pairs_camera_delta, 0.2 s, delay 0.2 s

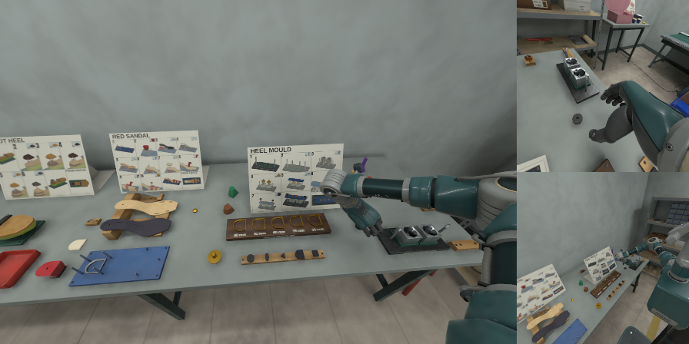R 379 171 628, 33 50 80, 67 47 -57, 67, tips 15 5 124, 21 87 125, 4 87 125, -12 89 121, -28 88 109. Base. Camera 667, 0 -75 -66

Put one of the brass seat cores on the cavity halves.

position x=-84 y=-13 z=+4 rotation rx=+0.2 ry=-12.9 rz=-11.3 grip=+1 thumb thumb_x=+0 thumb_y=+0 thumb_z=+0 index index_x=+0 index_y=+0 index_z=+0 middle middle_x=+0 middle_y=+0 middle_z=+0 ring ring_x=+0 ring_y=-1 ring_z=+0 little little_x=+0 little_y=+0 little_z=+0 | base forward=+0 left=+0 turn_left=+0.0
